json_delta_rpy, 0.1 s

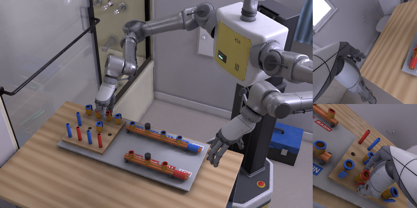R 681 -159 74, 0 0 -100, 84 54 0, 22, tips 14 23 134, 17 74 136, 6 47 80, -11 44 71. L 525 457 304, 0 0 -100, -100 0 0, 104, tips 9 10 133, 25 -112 135, 6 -113 135, -11 -113 131. Base. Camera 1162 1071 1230, -39 -66 -64, -86 52 0

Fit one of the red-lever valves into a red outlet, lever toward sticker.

{"right": {"grip": 0.06, "thumb": {"thumb_x": 0.0, "thumb_y": 5.9, "thumb_z": -1.9}, "index": {"index_x": 1.0, "index_y": -6.0, "index_z": -1.8}}}
